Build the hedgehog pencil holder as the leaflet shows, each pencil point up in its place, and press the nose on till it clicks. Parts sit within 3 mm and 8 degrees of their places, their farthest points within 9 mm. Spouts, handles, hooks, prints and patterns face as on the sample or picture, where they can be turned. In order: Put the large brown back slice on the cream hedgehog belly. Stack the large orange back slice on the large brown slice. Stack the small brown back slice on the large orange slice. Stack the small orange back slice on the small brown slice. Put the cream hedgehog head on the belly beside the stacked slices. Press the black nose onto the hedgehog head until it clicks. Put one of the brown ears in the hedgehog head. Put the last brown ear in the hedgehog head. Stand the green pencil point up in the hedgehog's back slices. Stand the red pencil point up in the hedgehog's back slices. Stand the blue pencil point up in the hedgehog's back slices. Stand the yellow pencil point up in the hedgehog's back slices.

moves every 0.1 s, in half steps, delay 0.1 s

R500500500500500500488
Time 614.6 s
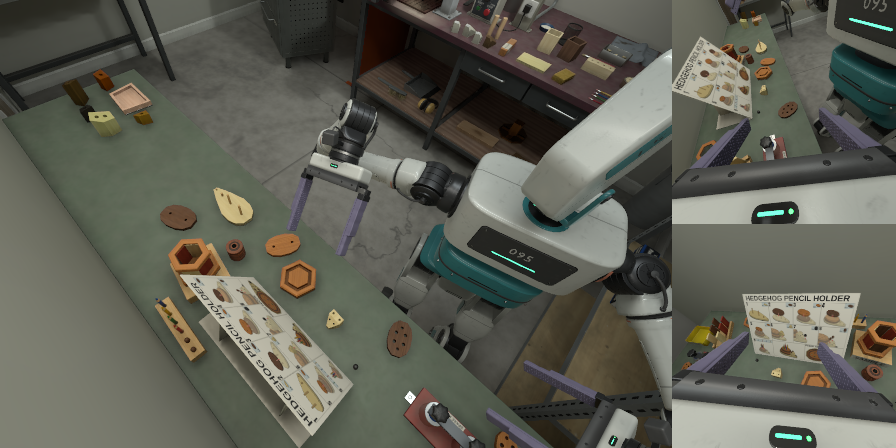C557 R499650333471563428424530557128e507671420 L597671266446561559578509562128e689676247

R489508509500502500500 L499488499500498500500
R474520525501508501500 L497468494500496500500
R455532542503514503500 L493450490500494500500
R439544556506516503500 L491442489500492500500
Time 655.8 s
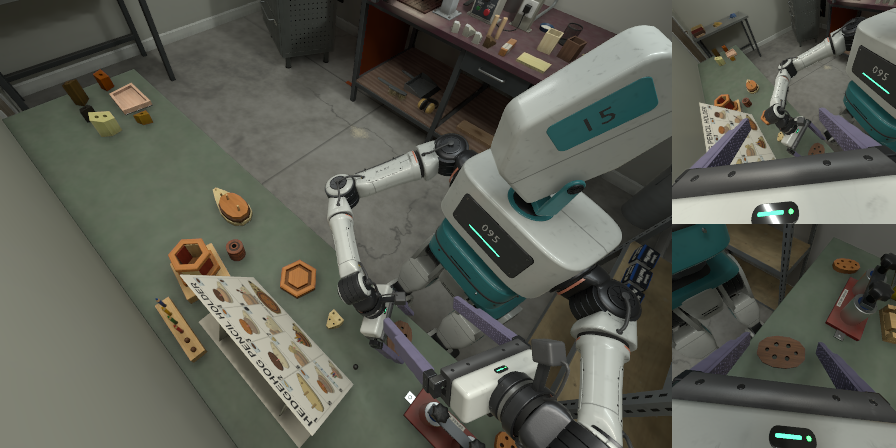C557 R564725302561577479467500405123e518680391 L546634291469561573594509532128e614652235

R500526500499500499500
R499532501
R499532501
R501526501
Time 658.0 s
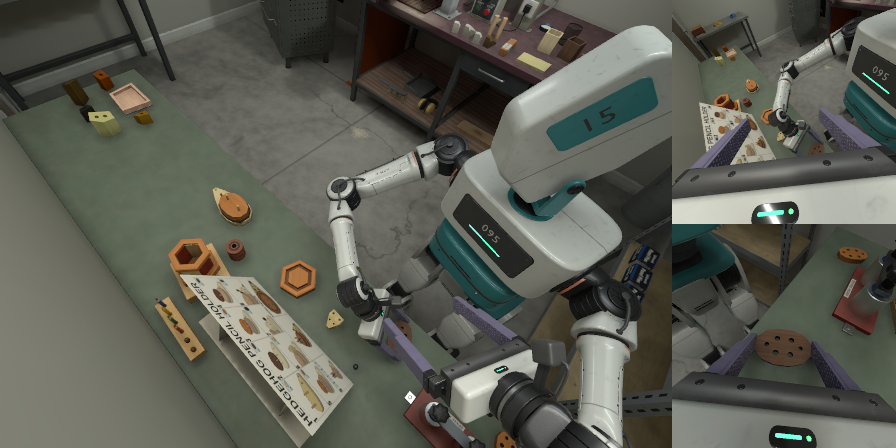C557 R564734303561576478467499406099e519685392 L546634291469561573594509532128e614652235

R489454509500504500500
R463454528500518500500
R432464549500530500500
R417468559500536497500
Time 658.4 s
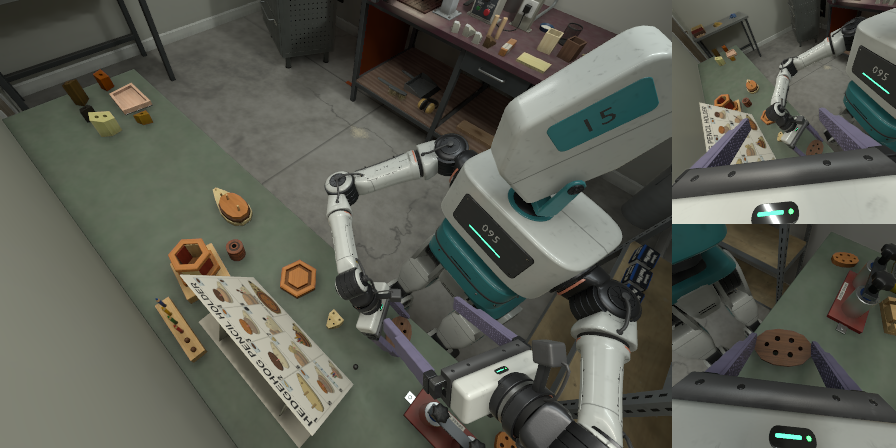C557 R560727305559577475461499408099e517682397 L547634291469560573594509532128e614652235

R417470562501536499500
R417472562501536499500
R415472560500538500500
R414472562500538500500
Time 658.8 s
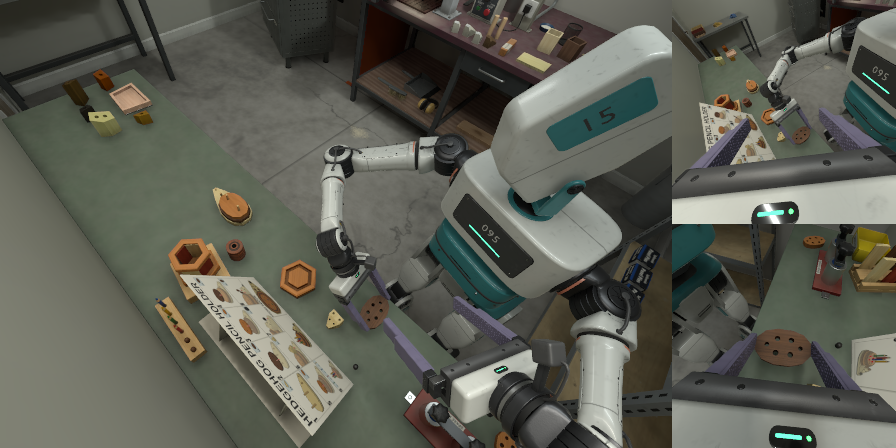C557 R542720319550576459437500422099e516677420 L546634291469560573594509532128e614652235

R413472563500536500500
R414474562501536499500
R414474562501538499500
R413476563501538501500
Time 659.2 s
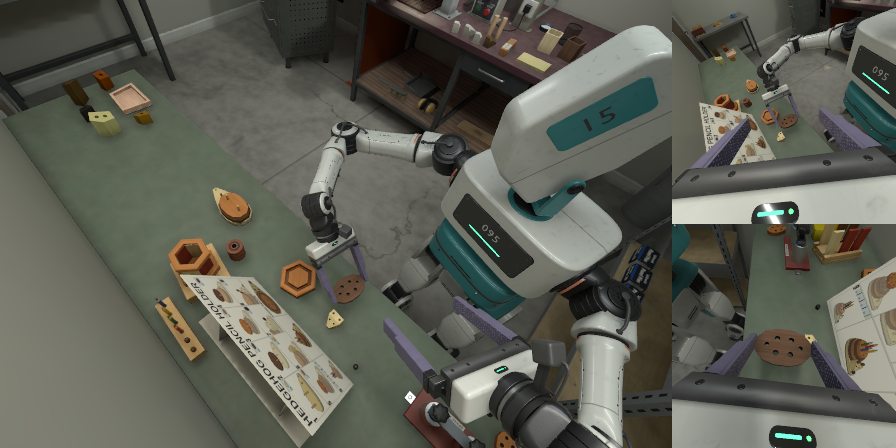C557 R523714333537576447418500443099e521672440 L546634291469560573594509532128e614652235

R411478565501536501500
R411482565500536500500
R411486565500538500500
R410490566500538500500
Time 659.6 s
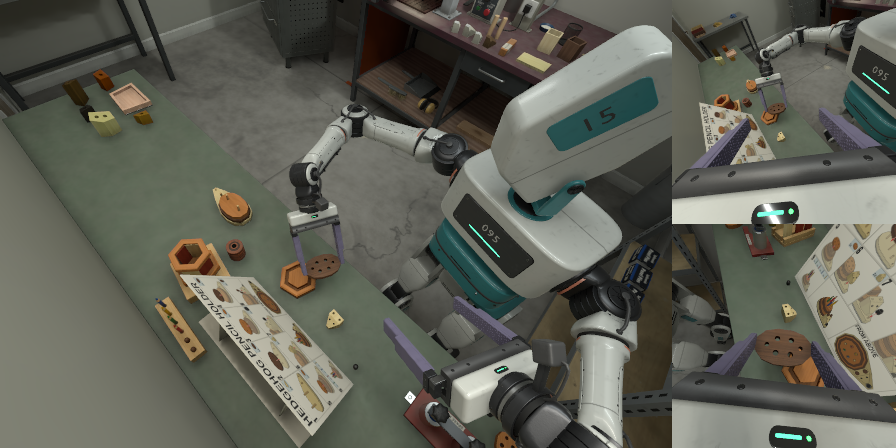C557 R504709347520576439405500468099e527666453 L546634291469560573594509532128e614652235

R410492566500538500500
R409494568500538500500
R410498569501538501500
R410502569501538501500
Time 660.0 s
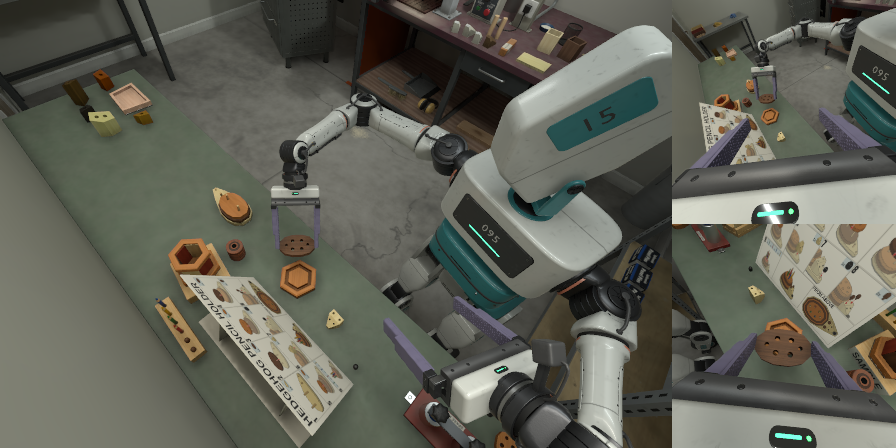C557 R484707362502576435400500497099e533662460 L546634291469561573594509532128e614652235

R409506571501538501500
R407506569500538500500
R409506571500538500500
R410506572501538501500e497492500
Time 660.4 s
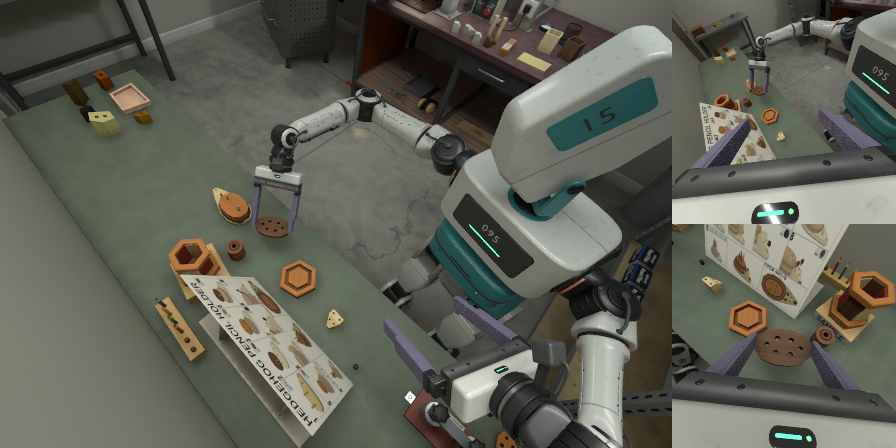C557 R464708377484576437403501525099e536661463 L546634291469561573594509532128e614652235

R410508572501538501500
R409506573501538501500
R410508572500538500500
R414506568500536500500
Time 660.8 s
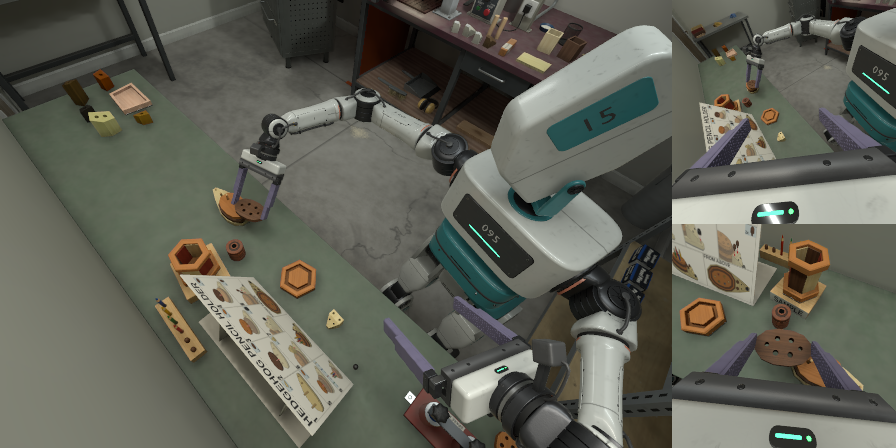C557 R445709393467577445414500551099e535660462 L547634291469561573594509532128e614652235

R423508562501532501500
R450518541501522501500
R477528519501512501500
R493522504
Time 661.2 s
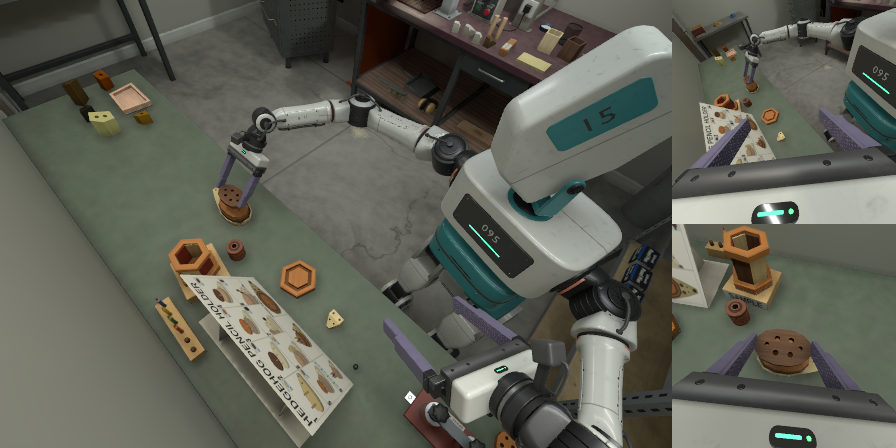C557 R429712406456577453428501569099e531662458 L546634291469561573594509532128e614652235

hold
hold
hold
hold
hold
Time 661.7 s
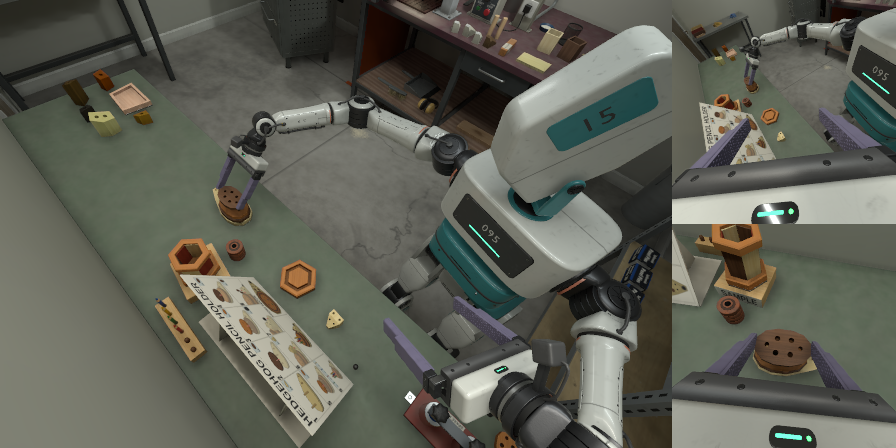C557 R428715407455577455429500571099e531663458 L546634291469561573594509532128e614652235

R500504500499500501500
R500508500
R501510501
R501512501
R500516500
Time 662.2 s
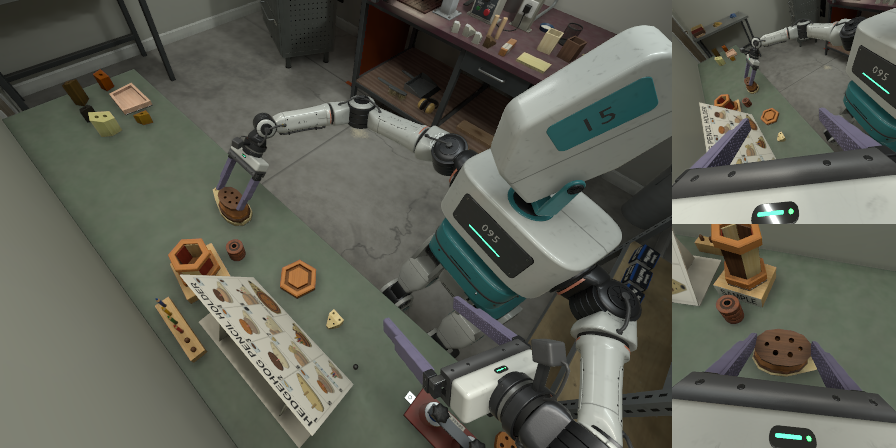C557 R428716407454576454429500571099e531663458 L546634291469561573594509532128e614652235

R500522500
R500528500
R500530500
R500524500
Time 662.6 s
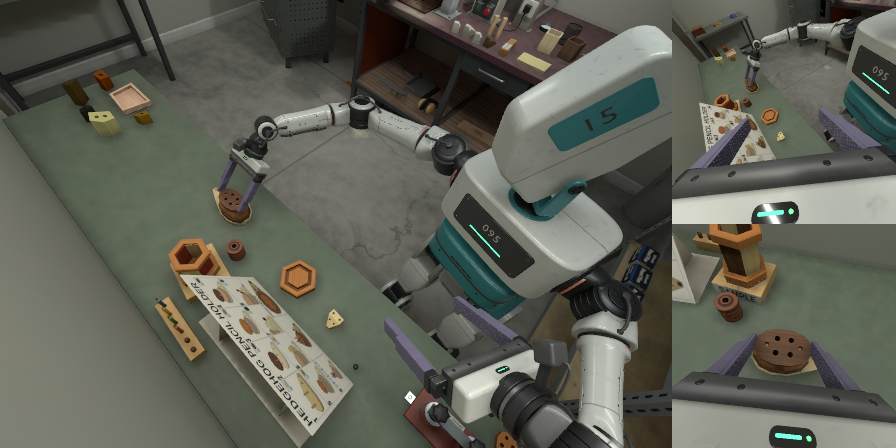C557 R428719407453576454429499571099e532664458 L547634291469561573594510532128e614652235

hold
hold
hold
R500518500
R500526500
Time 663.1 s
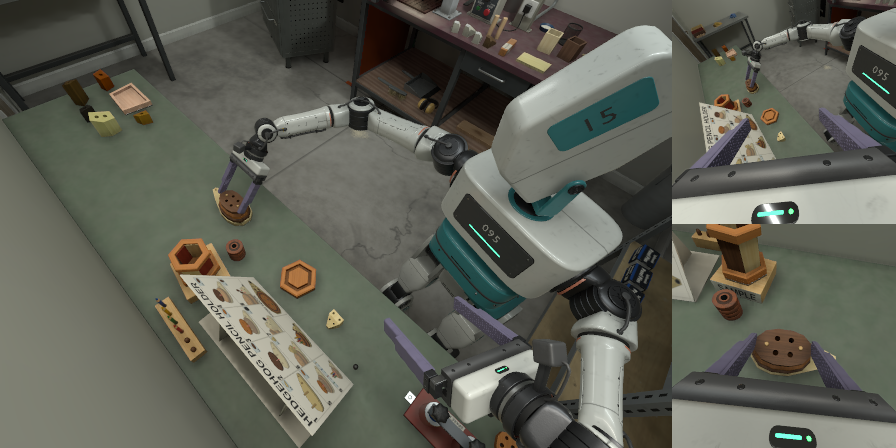C557 R428720407454576454429500571099e531665458 L547634291469561573594509532128e614652235

R500530500
R500528500
R500526500
hold
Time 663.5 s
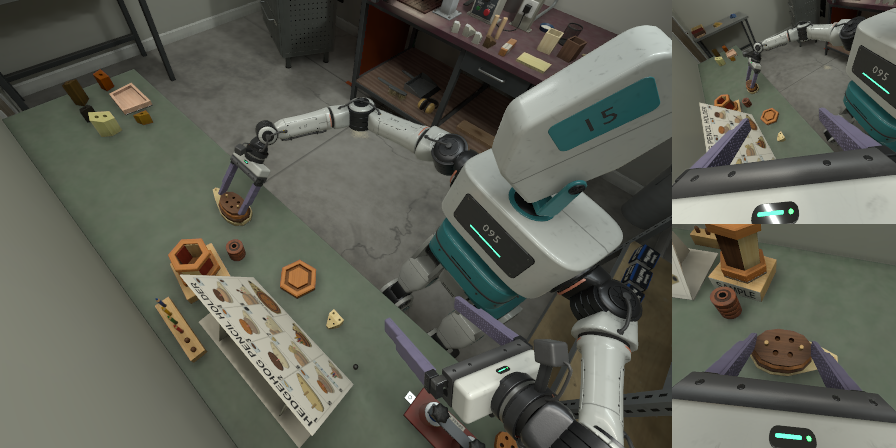C557 R428722407453575454429500571099e531666458 L547634291469560573594510532128e614652235

hold
R500530500
R500536500
hold
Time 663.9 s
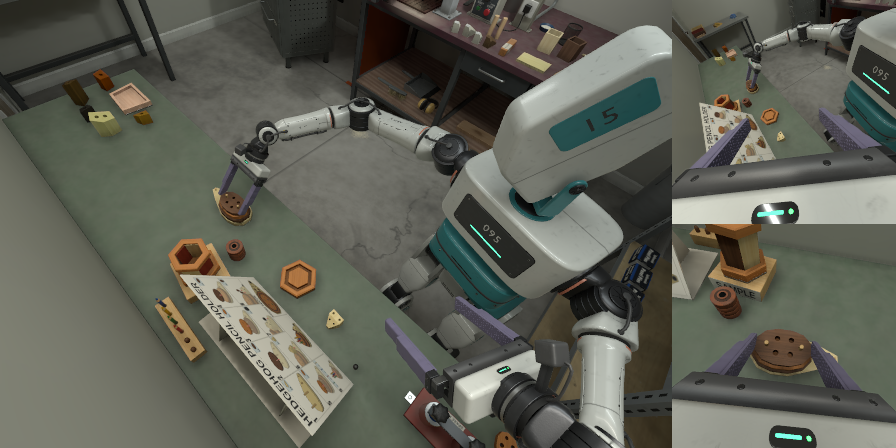C557 R428722407453575454429500571099e531666458 L547634291469560573594510532128e614652235

R501536501
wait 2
R501528501
R501518501
R501510501
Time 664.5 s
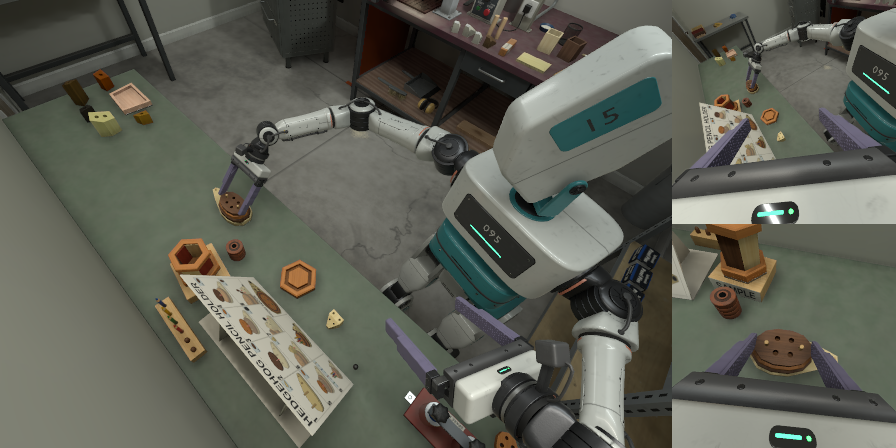C557 R428723407453575453429499571099e532666458 L547634291469560573594510532128e614652235

R501502501503500494513
R500500500
hold
hold
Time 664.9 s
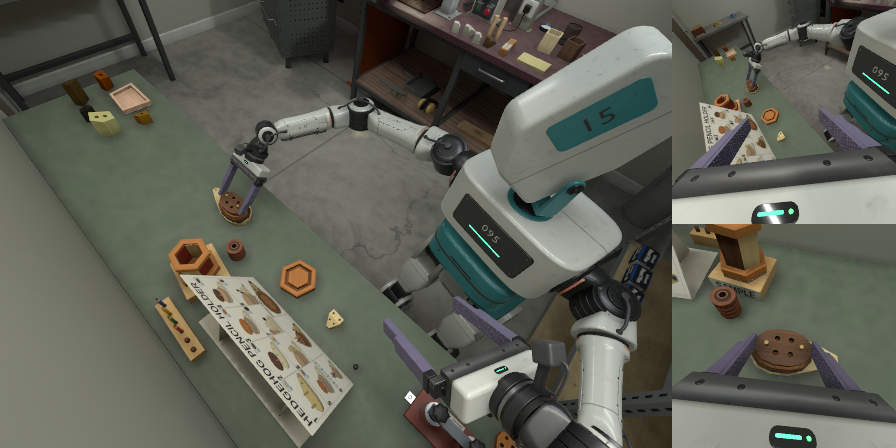C557 R428723407454576454429500571107e532665458 L546634291469561573594509532128e614652235

hold
hold
hold
R501476499
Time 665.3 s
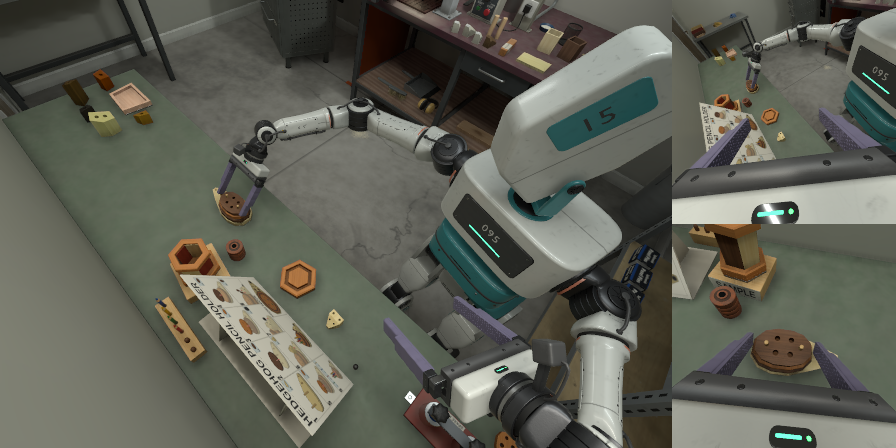C557 R428722407454576454429500571112e531665458 L546634291469561573594509532128e614652235

R504454490500500500466
R509448459
R515454423500498500500
R523460403
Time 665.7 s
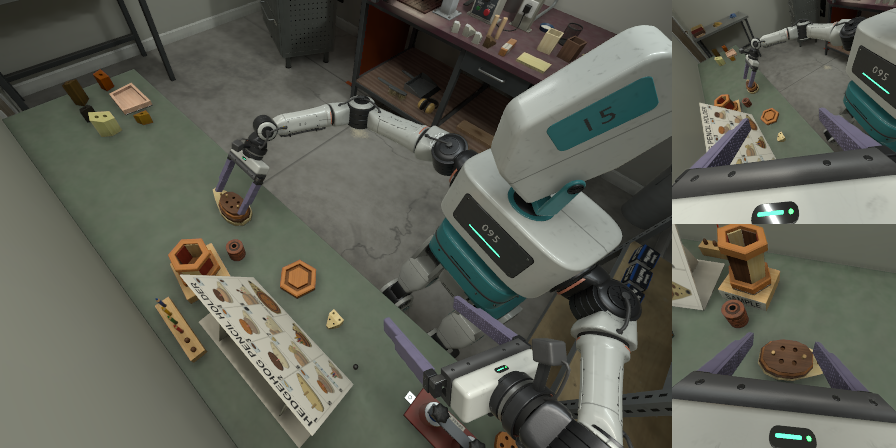C557 R429714401454576454429500571100e531664458 L547634291469561573594509532128e614652235

R531466400500498500500
R547474407
R561480412500498500500e500492500
R573486420e503490506
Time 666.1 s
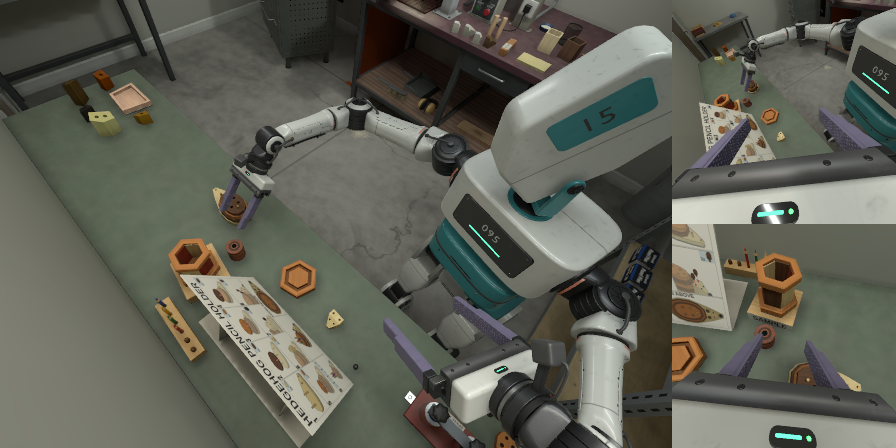C557 R438707380455576454429500570078e529663455 L546634291469561573594509532128e614652235

R580490424e504494507
R586496430499498499500e501500501
R587498434
R590502437
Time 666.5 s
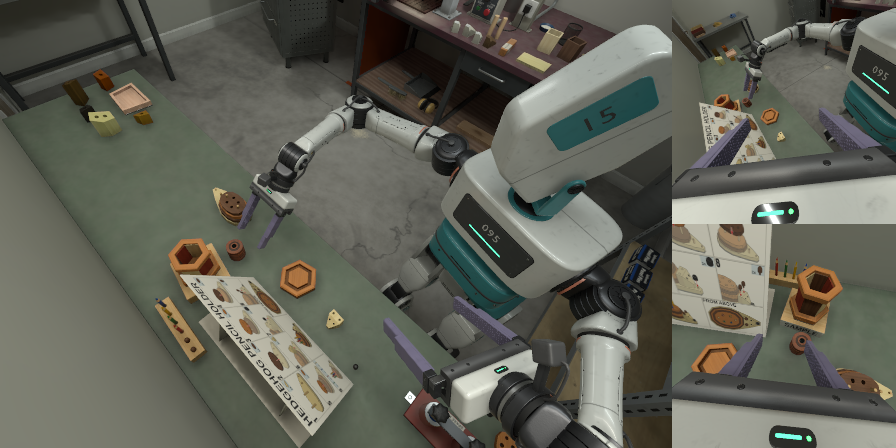C557 R455705363455576454428500569078e529662456 L546634291469561573594509532128e614652235

R590502437500498500500
R592500438
R592500438500498497500
R590500437e476506470
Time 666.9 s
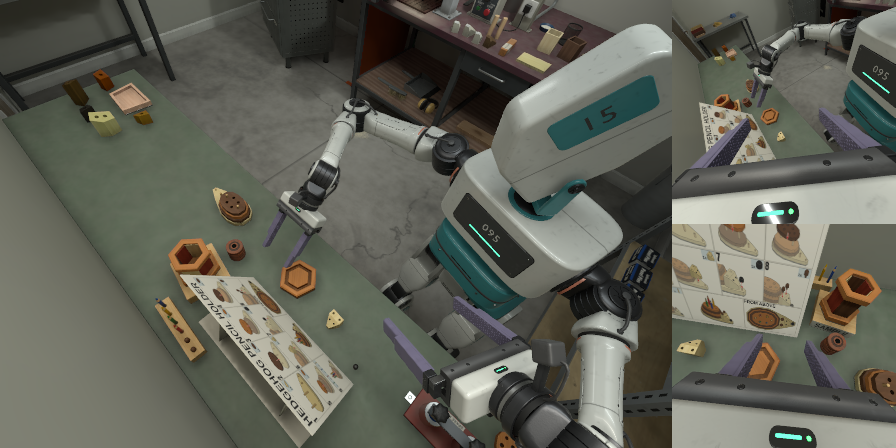C557 R475705350455576453427499569078e527663453 L546634291469561573594509532128e614652235

R589500438499498499500
R590500439500498500500
R592500438
R590500437500498500500
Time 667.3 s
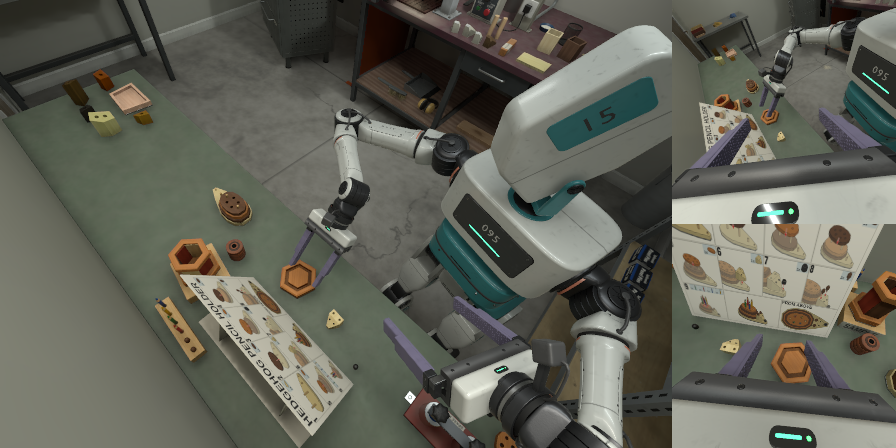C557 R495705336456576453427500568078e522665444 L546634291469561573594509532128e614652235

R590500437
R592502438e472510402
R592500438501498499500
R590500437
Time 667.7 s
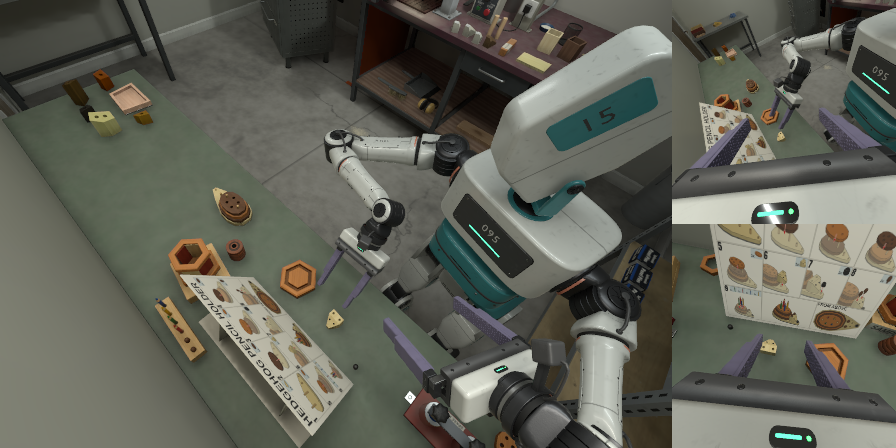C557 R515705322456576452426500567078e515669424 L546634291469561573594509532128e614652235

R590500437499498499500
R589500438499498499500
R585500442e512488388
R568500454500498500500e512468412
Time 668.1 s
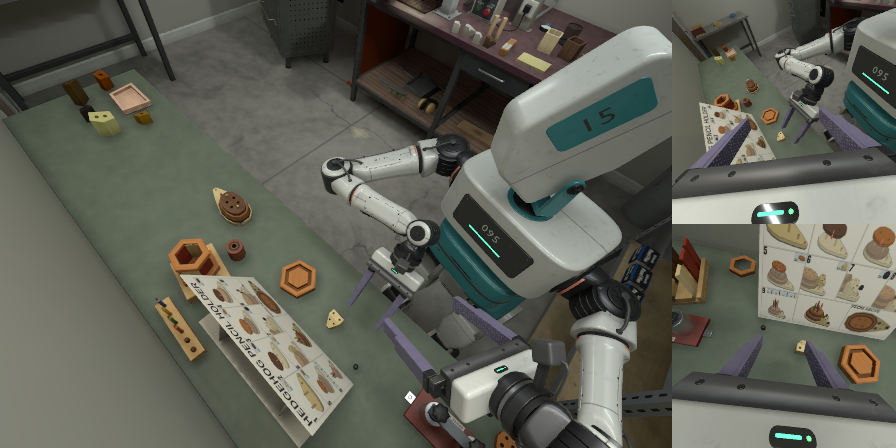C557 R534705308457576452425500567078e514671398 L546634291469561573594509532128e614652235

R549500469e508464442
R525500485e505478472
R507500496
hold
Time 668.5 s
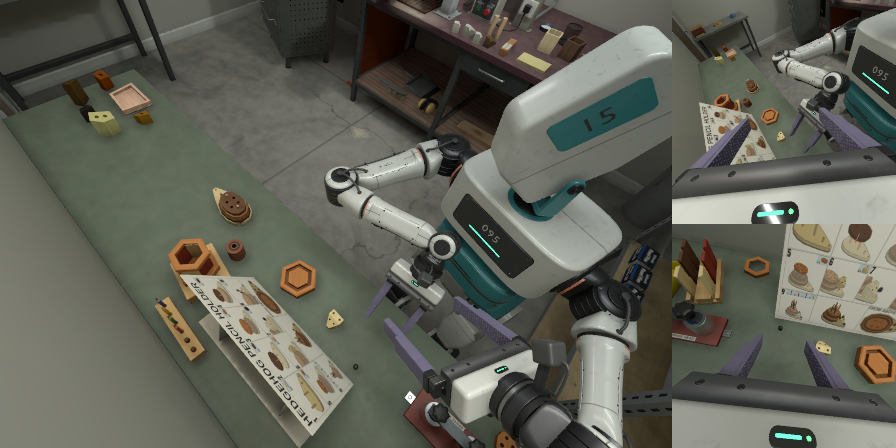C557 R543704302457576452425500566078e516665384 L547634291469561573594509532128e614652235

hold
B500500501
B500500508
B500500521
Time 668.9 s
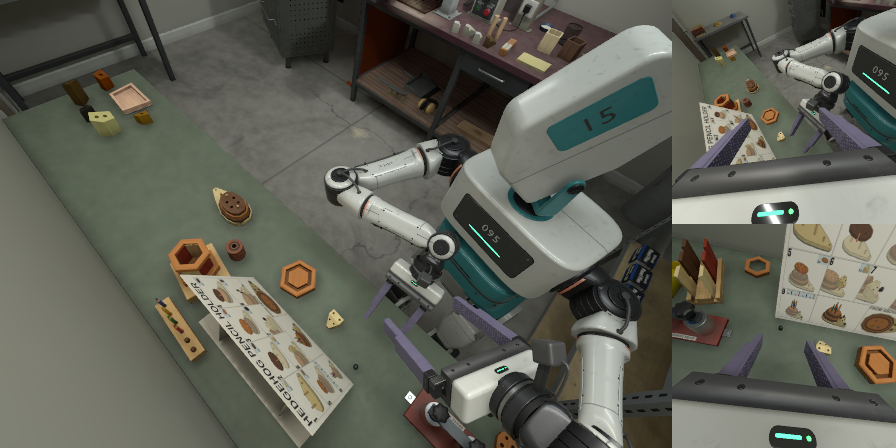C557 R543705302458576451425500566078e515665384 L547634291469561573594509532128e614652235

R501500499 L501500499 B500500536
L503500497 B500500549
B500500559
R501500499 L501500499 B500500567
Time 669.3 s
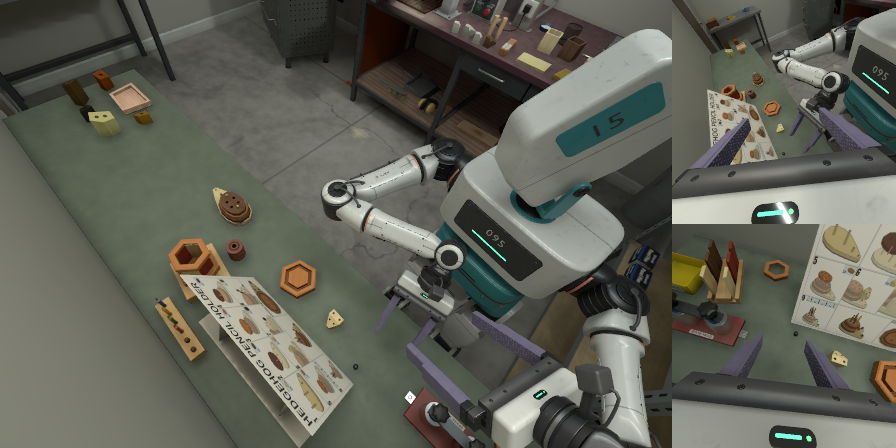C557 R551705292464576447417500556078e514665372 L556634281460561569590509543128e627652234

B500500571
B500500572
B500500570
B500500564
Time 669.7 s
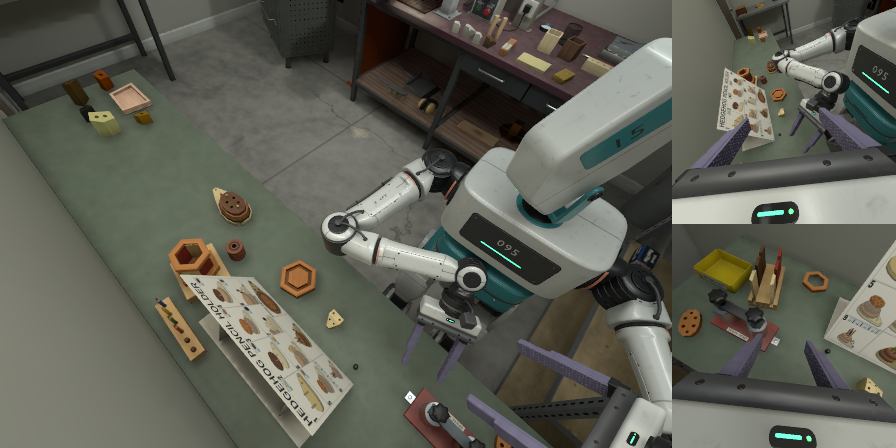C557 R568705276476576440407500537078e514665347 L575634267446560559578509562128e654652236

B500500555
B500500544
L499500501 B500500530
B500500515
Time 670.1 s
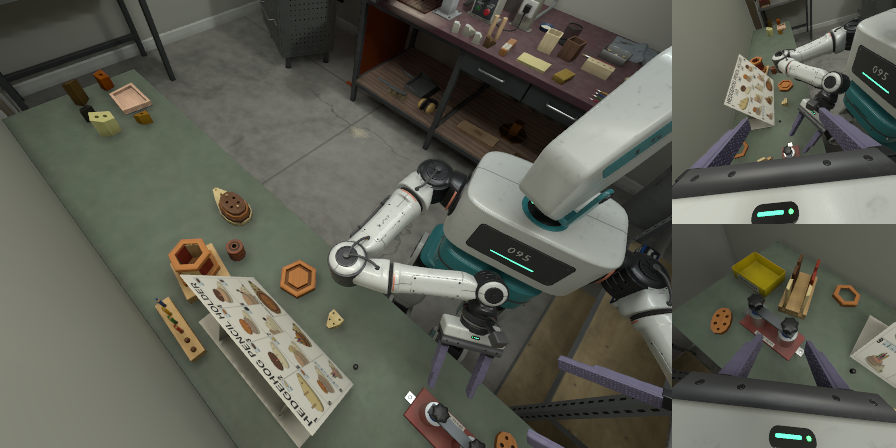C557 R582705268486576437403500522078e518665328 L591634259438560550568510573128e675652242

R496500502 L496500502
hold
hold
hold
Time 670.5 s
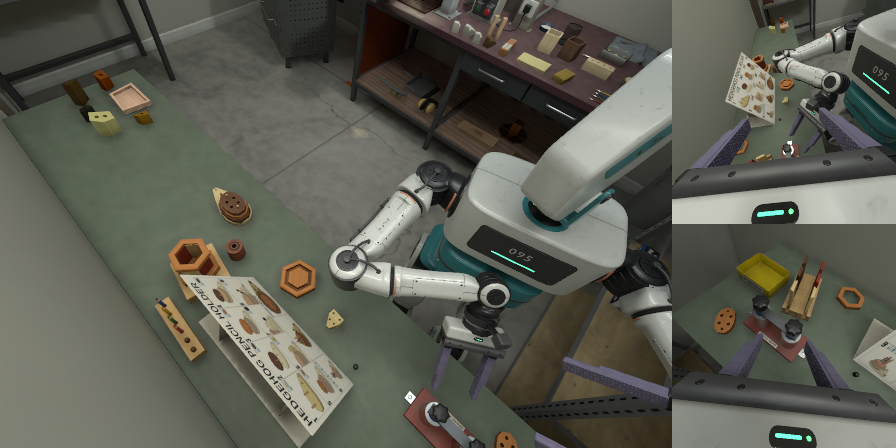C557 R582705267487576437402500521078e519665325 L591634259437561549567509574128e678652243

R504502498
R524508498e521492481
R549516494e537478464
R576526489e562484449
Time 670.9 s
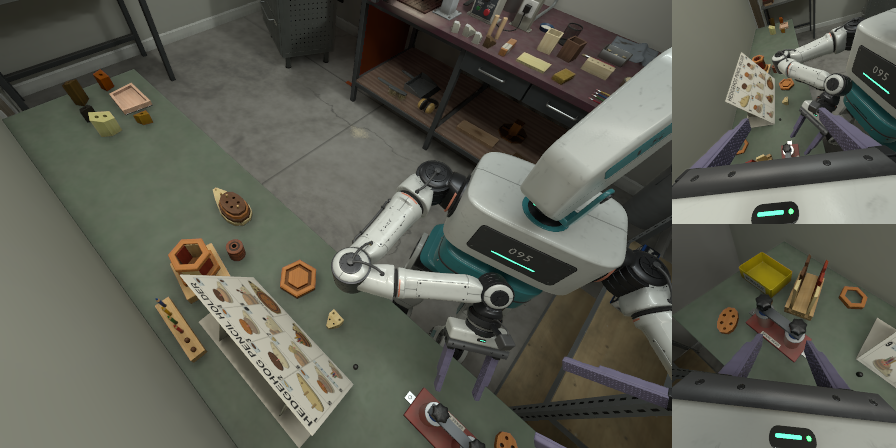C557 R586706267487576437402500521078e521665323 L591634259437561549567509574128e678652243

R591532482e579482443
R597536470500498500500e592492446
R594538459e594506456
R582540442
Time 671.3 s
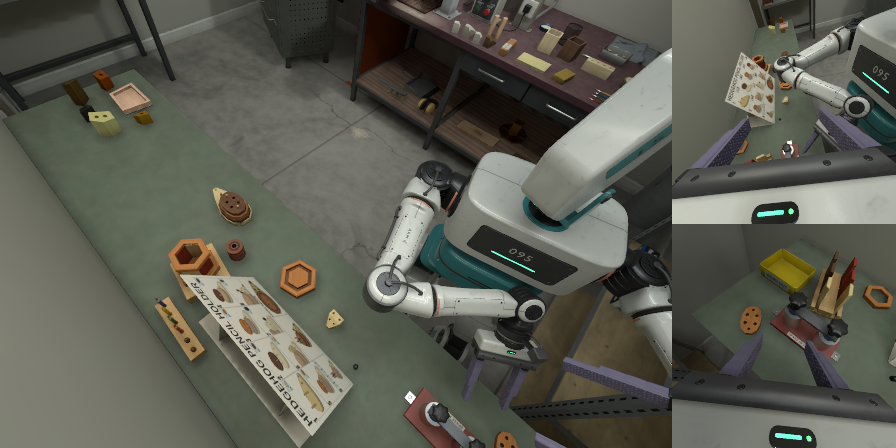C557 R606713261486576437402500521078e537661312 L592634259437561549567509574128e678652243

R567538426
R547536412
R533534407
R520526423
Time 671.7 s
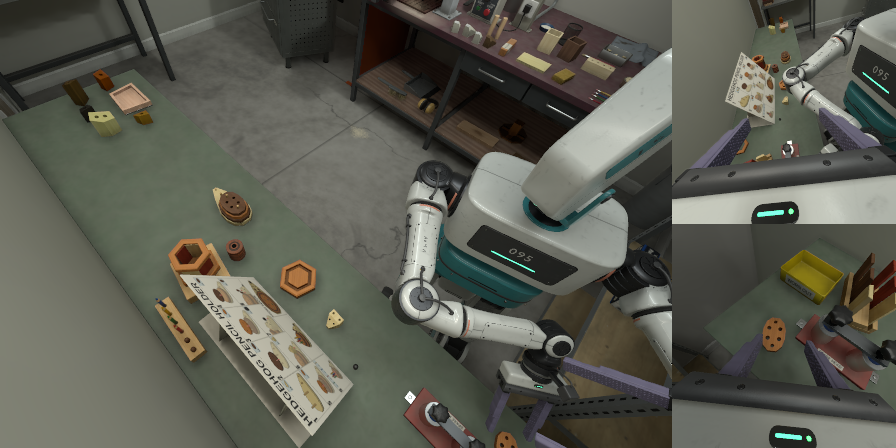C557 R619721244486577437402499521078e554664306 L592634259437561549567509574128e678652243

R513516446
R508508471
hold
R499500499500498500500
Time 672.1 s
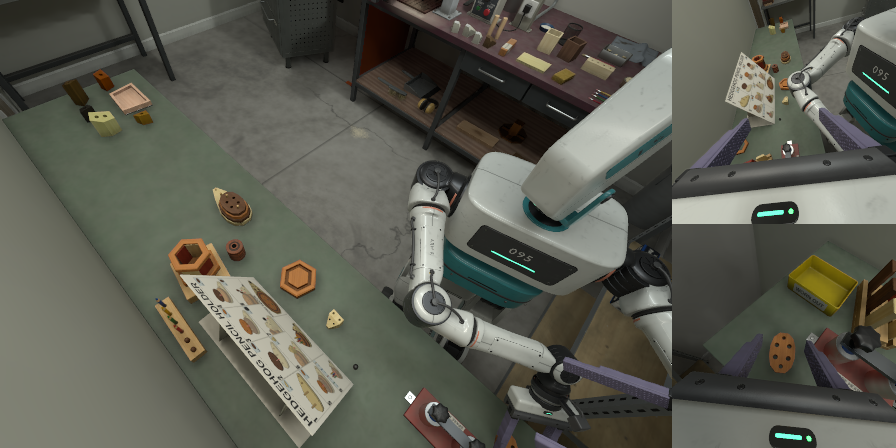C557 R621725235487576437402500520078e561666305 L592634259437561549567509574128e678652243

hold
hold
R497514500
R497528500499500499500
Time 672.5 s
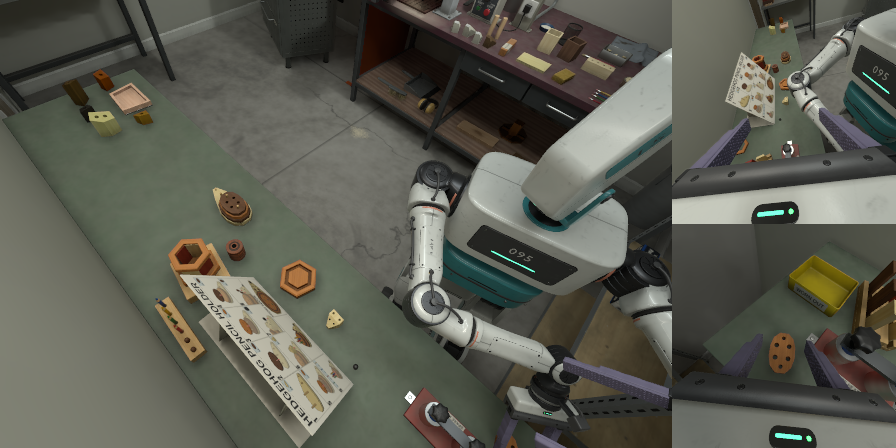C557 R621725235487576437402500519078e560666305 L592634259437561549567509574128e678652243

R497534500
R500532500
R500526500
R500518500
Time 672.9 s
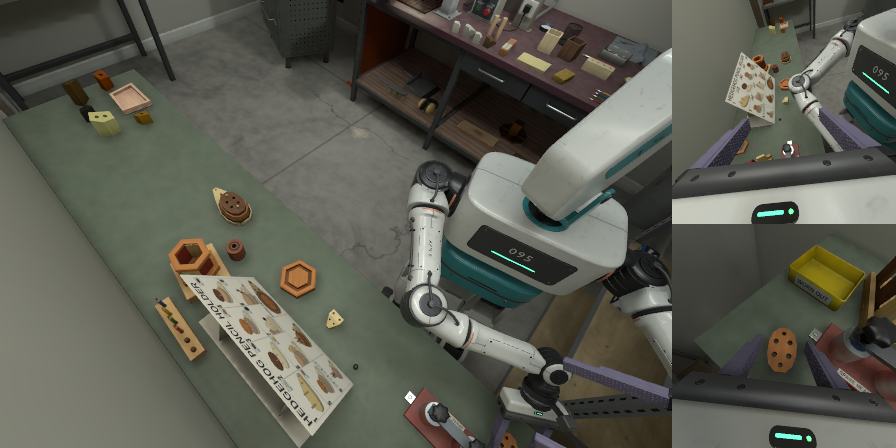C557 R621732235488576437402500520078e560670306 L592634259437561549567509574128e678652243

R500510500
hold
hold
R501500501500498500460
R500500500500498500460
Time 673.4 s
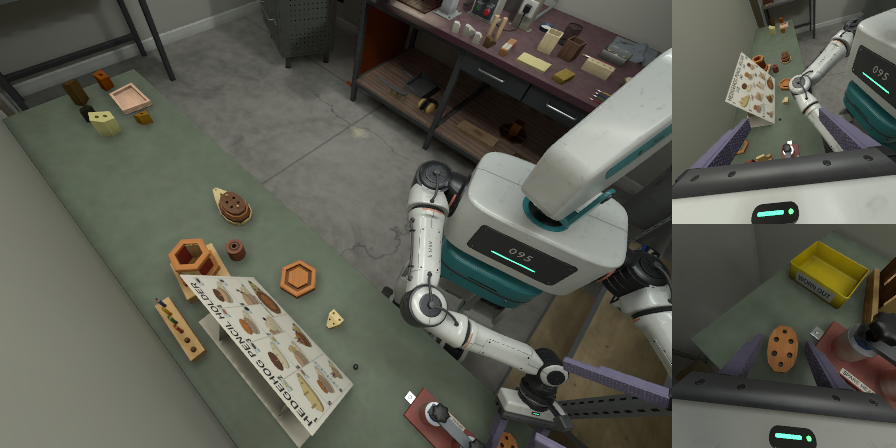C557 R621734234488576436402500519078e560671306 L592634259437561549567509574128e678652243

R499500499500500500460
hold
hold
R501500501500500500460
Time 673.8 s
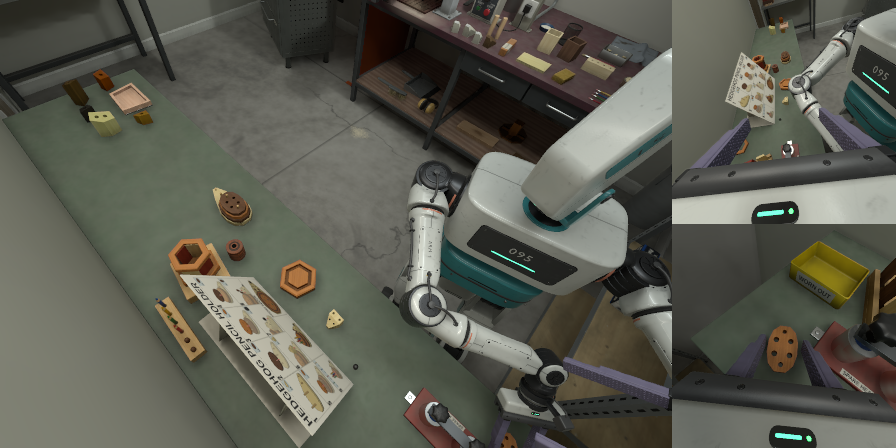C557 R621734234488576436402500519055e560671306 L592634259437561549567509574128e678652243

R501500501500500500490
R500500500500500500490
R500500500500500500490
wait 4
R499476501
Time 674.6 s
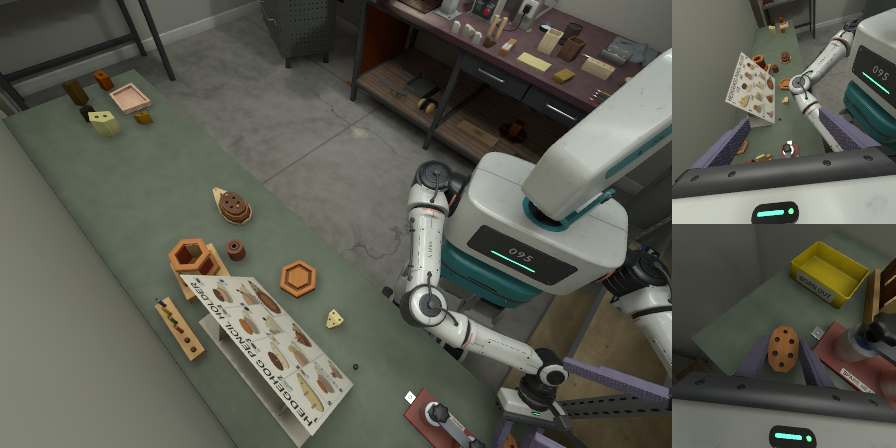C557 R621734235488576436402500519053e560671306 L592634259437561549567509574128e678652243

R497452509500502500500
R490436531501510499500
R480428556500518500500
R474424569501522501500
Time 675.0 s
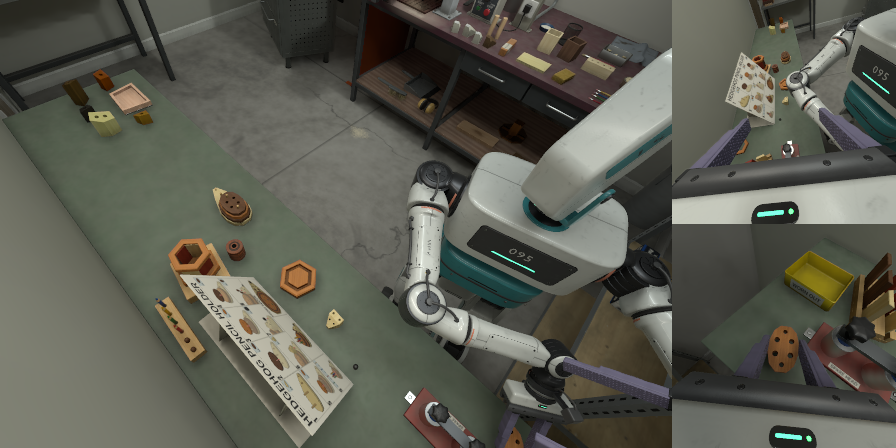C557 R619723239486576437403501523053e558667305 L592634259437561549567509574128e678652243

R467428573501524501500e486450498
R455436573501524501500e483424498
R443448575501526501500e473408505
R427462574501526501500e465408514
